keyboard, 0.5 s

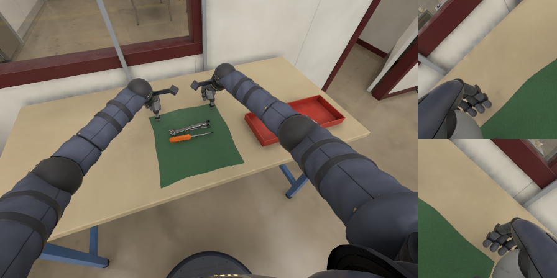R -1 548 636, 0 100 0, -40 0 92, 47, tips 15 16 124, 21 78 125, 4 78 125, -12 79 122, -27 80 109. L -215 550 571, 0 100 0, 19 0 -98, 48, tips 15 -15 124, 20 -79 126, 4 -78 125, -13 -79 122, -28 -81 110. Base. Camera 585, 0 79 62, 100 0 0

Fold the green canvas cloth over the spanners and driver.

R> f17 s1 L> f17 index 1 0 0
